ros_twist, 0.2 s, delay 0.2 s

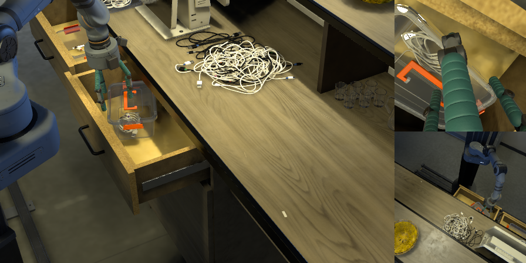R 571 243 91, 6 -5 -100, -72 69 -7, 96. Base. Camera -470 -1042 1235, 58 52 -62, 65 -76 -3

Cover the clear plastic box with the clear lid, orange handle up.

twist: {linear: {x: 0.013, y: -0.006, z: 0.150}, angular: {x: 0.06, y: 0.01, z: 0.00}}
gripper: {position: 0.096}
cmd_vel: {linear: {x: 0.000, y: 0.000}, angular: {z: 0.00}}
